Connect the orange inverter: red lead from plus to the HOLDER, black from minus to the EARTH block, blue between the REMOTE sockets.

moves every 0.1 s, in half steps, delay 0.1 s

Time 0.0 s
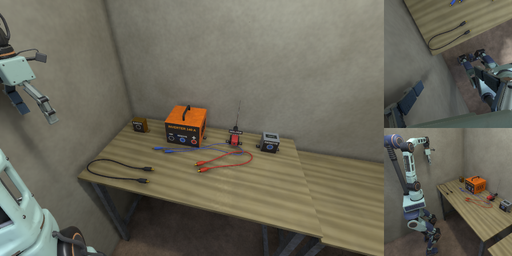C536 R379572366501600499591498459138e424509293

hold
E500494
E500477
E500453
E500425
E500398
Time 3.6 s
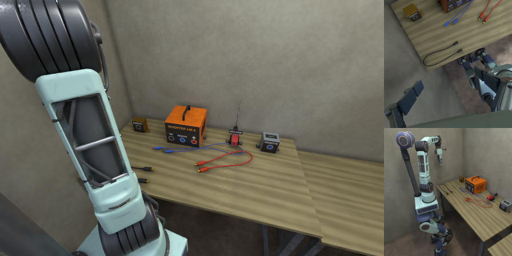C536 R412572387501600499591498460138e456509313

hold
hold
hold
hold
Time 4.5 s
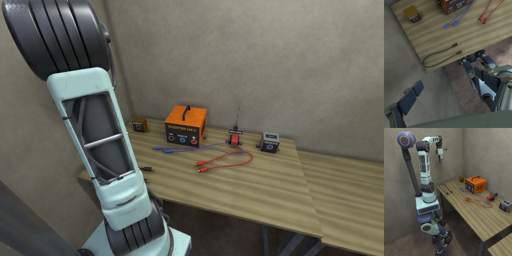C536 R414573388502600499593498463138e459509315

R566558533507452500460
R576566538507444500460
R576566538507442500460
R578570537507440500460
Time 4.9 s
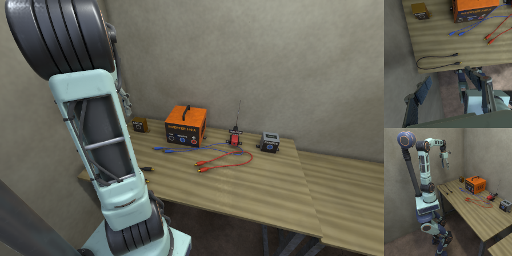C536 R427585395501600504600499495090e462509313

R580570533507440503460
R579568529507440503471
R580570526507440503500
R581570523507440503500
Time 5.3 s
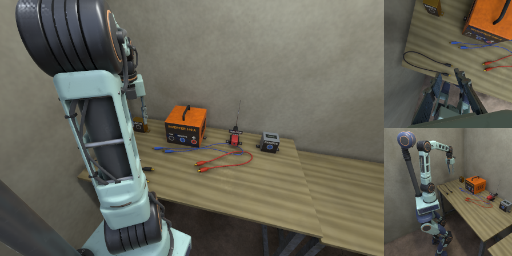C536 R447602403496600508590500545032e465509315

R584570521508438504500
R583568516506440506500
R583568512505440504500
R582568508505440504500
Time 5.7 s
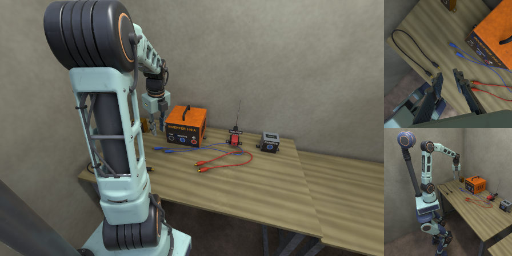C536 R463616407489599509565500576032e468510322

R584570504504440507500
R585568501503442508500
R585570498502440506500
R583568498502442503500e547536563
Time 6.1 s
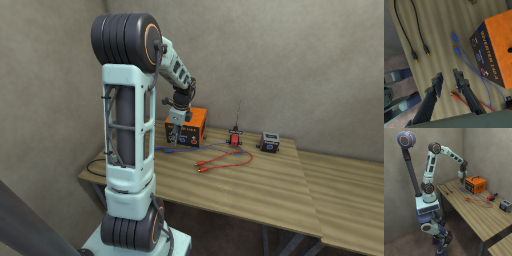C536 R484633408480598504520501598032e479517338

R582566493501446504500e549540559
R577562492501452504500
R572558493501458504500
R558550493501468502500
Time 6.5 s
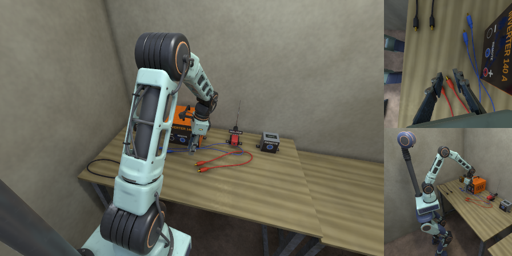C536 R500646408476597496485500599032e487524348

R542536494501480502500
R527522497500488500500
R516514499500494500500
R506506498
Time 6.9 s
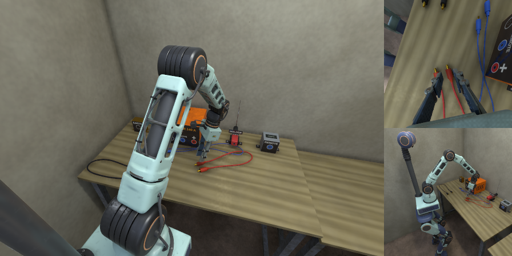C536 R510655406475596491467500595032e495531354

hold
hold
hold
R499518503500498500500
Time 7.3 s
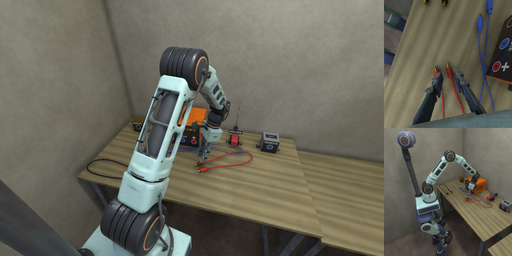C536 R511655406475596491466500594032e496531354

R499534506
R498544504499498498500
R498542501
R500530500
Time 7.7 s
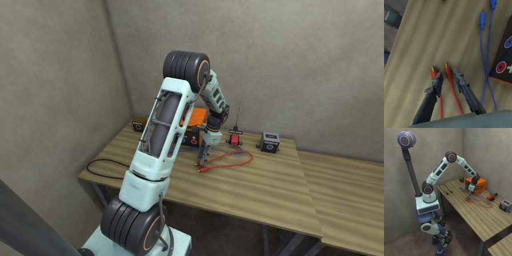C536 R511662407476597491465500594032e497535357

R501516502
R500506500
hold
hold
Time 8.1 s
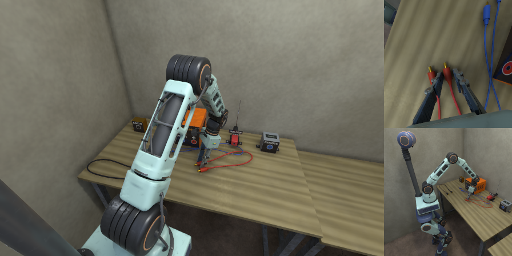C536 R510666407476597490465501594032e498537359

R500500500500500500468
hold
hold
hold
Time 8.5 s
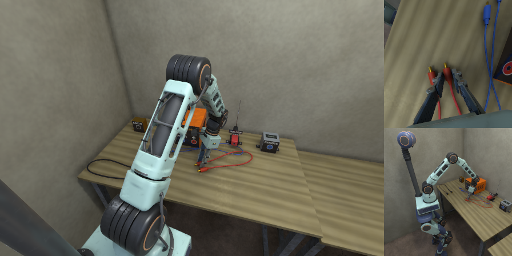C536 R510666407476597491465501594021e498537359

hold
hold
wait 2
R503488501500504500500
R507474503500508500500
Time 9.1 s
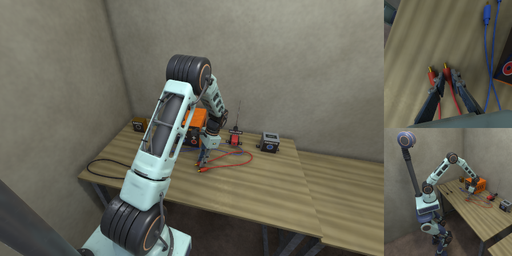C536 R510666407476597490465501594020e498537359

R515454504500522500500
R523440506500536500500e488472475
R535444505500552500500e490474475
R542462508500562500500e498482479
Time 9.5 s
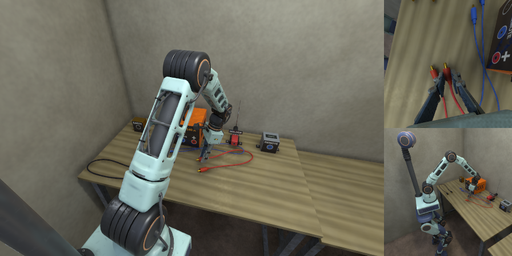C536 R514657408475597495481500598020e497532355

R546478508500566500500
R548486507500568500500
R548490507501568497500
R548492507501568497500
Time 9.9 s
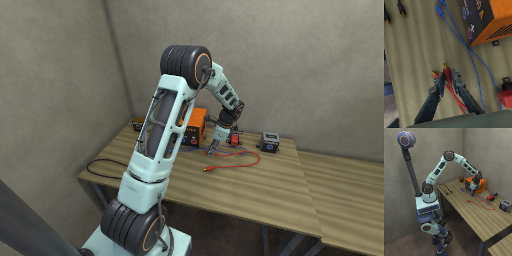C536 R523651409475597507530500595020e497529351

R546494508499568498500
R549496508499568498500
R547500509502568499500
R544504509502568499500e487502509
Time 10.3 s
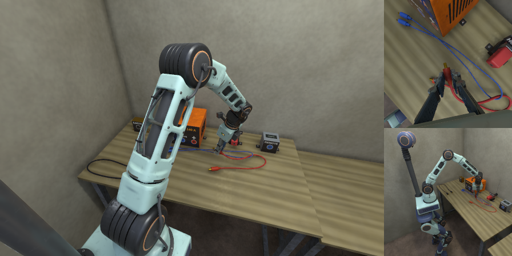C536 R534649411483597518573500568020e497528350

R546506510499568498500
R543510514499568498500
R543516517501566497500
R537520519501562497500
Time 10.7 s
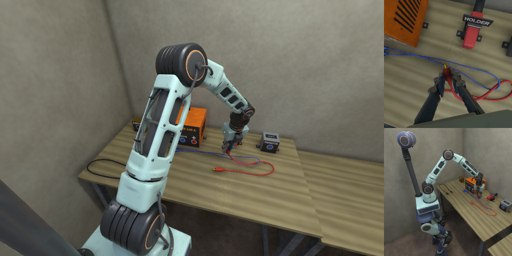C536 R544651414494597525598500522020e494530353

R529524522500554500500
R523526520500540500500
R514522514500528500500
R507512510502516499500
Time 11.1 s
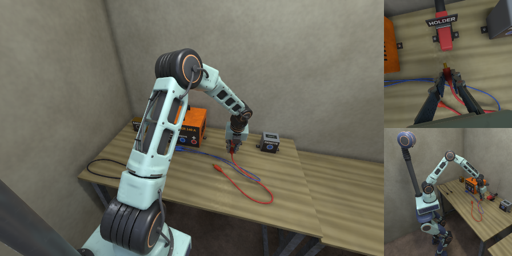C536 R551656418505597525598500482020e492535359

R502504503
R500502500500502500500
hold
hold
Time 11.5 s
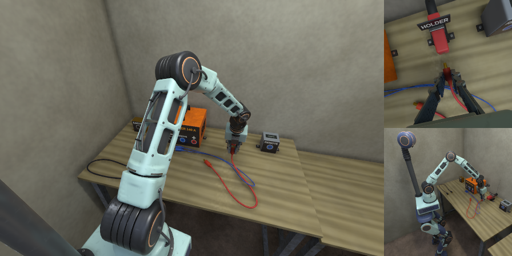C536 R551658419507597525597500475020e492536361

R508500512498500501500
R514500524498502501500
R513502527
R507500524
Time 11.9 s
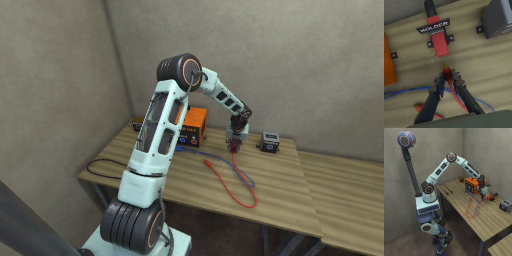C536 R553658422506597524597500474020e492538363

R505498518
R503498515
R504500514502500499500
R504500517
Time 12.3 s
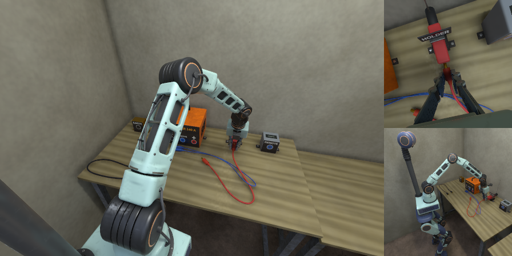C536 R554658426506597524596500474020e493541365

R505498521504500499500
R506498523e497510509
R505498525e497512509
R506498530
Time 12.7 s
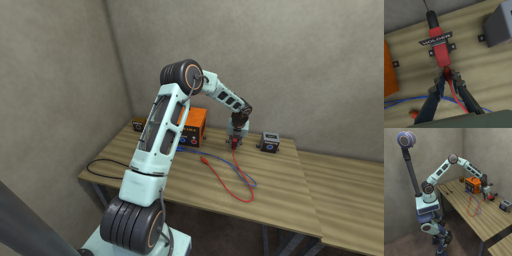C536 R555658428506597524597500474020e493543366

R505498525506500498500
hold
R505498521505502497500
hold
